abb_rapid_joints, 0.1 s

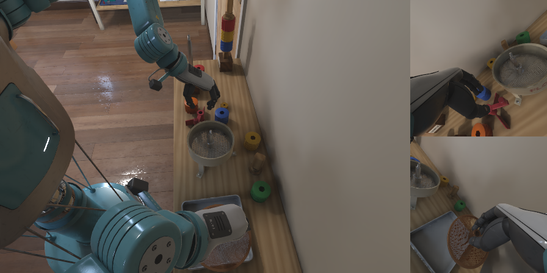R joints 92 36 -87 100 -122 61 -134, 575 -102 153, 0 0 -100, 91 42 0, 13, tips 15 33 124, 24 60 125, 5 61 124. L joints 111 58 -123 124 41 -64 94, 495 264 108, 0 0 -100, -98 -17 0, 35, tips 14 -22 124, 24 -72 125, 6 -72 126. Torso joints 255. Base. Camera 562 -191 586, -7 58 -81, 99 11 -1
T_ROB_R: MoveAbsJ [91.6,36.4,-87.4,100.0,-122.2,61.1,-134.4], vmax, fine, tool0;
T_ROB_R: g_MoveTo 12.7;
T_ROB_R: Set_thumb [14.6,32.6,124.3];
T_ROB_R: Set_index [23.9,60.1,124.9];
T_ROB_R: Set_middle [5.4,60.5,124.0];
T_ROB_L: MoveAbsJ [111.0,57.7,-122.7,124.3,41.2,-64.3,93.6], vmax, fine, tool0;
T_ROB_L: g_MoveTo 35.1;
T_ROB_L: Set_thumb [14.5,-21.8,124.3];
T_ROB_L: Set_index [23.7,-71.7,125.0];
T_ROB_L: Set_middle [6.1,-72.1,125.6];
Set_torso [255.5];
Set_base [0.0,0.0,0.0];

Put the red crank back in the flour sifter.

T_ROB_R: MoveAbsJ [91.8,36.4,-87.4,100.1,-122.0,61.2,-134.5], vmax, fine, tool0;
T_ROB_R: g_MoveTo 0.0;
T_ROB_R: Set_thumb [16.0,44.5,120.8];
T_ROB_R: Set_index [22.9,53.8,123.2];
T_ROB_R: Set_middle [6.3,56.4,122.2];
T_ROB_L: MoveAbsJ [111.0,63.2,-124.0,124.3,40.0,-57.4,84.4], vmax, fine, tool0;
T_ROB_L: g_MoveTo 35.0;
T_ROB_L: Set_thumb [14.7,-22.4,124.3];
T_ROB_L: Set_index [23.7,-71.8,125.0];
T_ROB_L: Set_middle [6.0,-72.2,125.6];
Set_torso [254.4];
Set_base [0.0,-0.1,0.0];
